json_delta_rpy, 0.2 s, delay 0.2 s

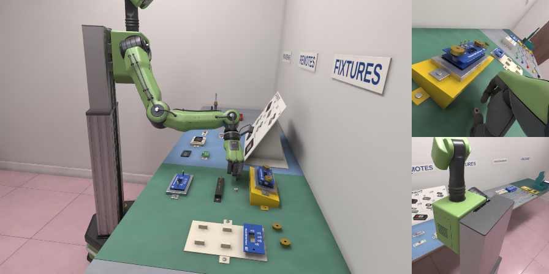R 458 -560 15, -1 0 -100, -9 -100 0, 13, tips 18 27 107, 18 66 108, 6 44 74, -10 40 66. Base. Camera 189 -1456 475, 16 94 -31, 99 -15 4

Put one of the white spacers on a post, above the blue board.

{"arm": {"position": {"x": -0.5, "y": -0.1, "z": -6.3}, "rotation": {"roll": 0.0, "pitch": 0.1, "yaw": 1.2}}}
